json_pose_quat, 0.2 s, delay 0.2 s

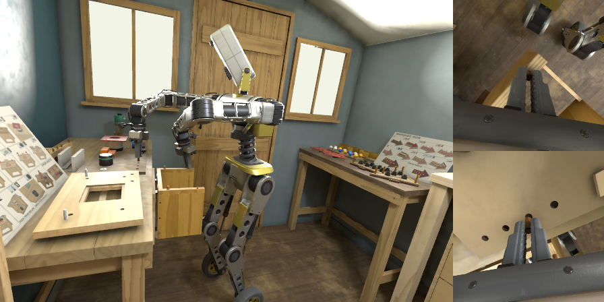R 495 -171 934, 0 0 -100, -49 -87 0, 8. L 262 -109 879, -26 -7 -96, -26 96 0, 8. Base. Camera 713 891 1251, -55 -80 -25, -84 54 10
{"right": {"position": [0.495, -0.171, 0.934], "rotation": [0.000, -0.967, 0.254, 0.001], "gripper": 0.008}, "left": {"position": [0.262, -0.109, 0.879], "rotation": [0.134, 0.132, -0.982, 0.016], "gripper": 0.008}, "base": [0.000, 0.000, 0.000]}

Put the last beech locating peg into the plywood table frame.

{"right": {"gripper": 0.000}, "left": {"position": [0.262, -0.108, 0.878], "gripper": 0.026}}
